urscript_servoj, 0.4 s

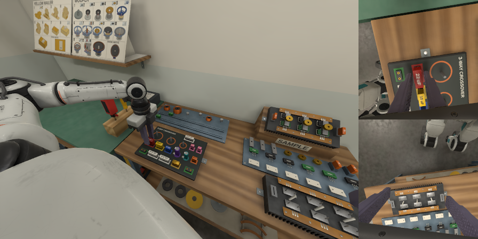R joints 125 47 -99 109 -62 98 -118, 392 -202 235, 0 0 -100, 0 100 0, 128. L joints 103 92 -108 124 87 -87 -41, 322 408 37, 0 0 -100, 96 28 0, 27. Torso joints 352. Base. Head 41 40. Camera 134 56 472, 58 50 -64, 66 -75 0
servoj([2.1783, 0.8236, -1.7329, 1.9054, -1.0899, 1.7073, -2.0579]) # right
rq_move(0) # right
servoj([1.8059, 1.6086, -1.8777, 2.1702, 1.5234, -1.5156, -0.7192]) # left
rq_move(202) # left
set_torso([0.352])
set_base([0.000, 0.000, 0.0000])
set_head([0.7171, 0.6968])

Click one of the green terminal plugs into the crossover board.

servoj([2.1772, 0.8227, -1.7334, 1.9038, -1.0903, 1.7071, -2.0585]) # right
servoj([1.8572, 1.5744, -1.7845, 2.0887, 1.6066, -1.6333, -0.7681]) # left
set_base([0.000, 0.000, -0.0004])
